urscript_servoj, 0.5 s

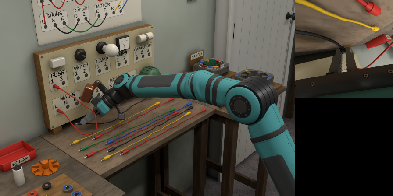R joints 23 30 76 56 52 -70, 1022 -244 44, 68 42 -60, -41 90 17, 10. Base. Camera 294 852 723, 34 -84 -41, -93 -37 -3
servoj([0.3961, 0.5154, 1.3241, 0.9710, 0.9156, -1.2180])
rq_move(231)
set_base([0.000, 0.000, 0.0000])

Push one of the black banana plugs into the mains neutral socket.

servoj([0.3334, 0.3801, 1.4339, 0.7926, 0.5602, -0.5004])
rq_move(255)
set_base([0.000, 0.000, -0.0001])
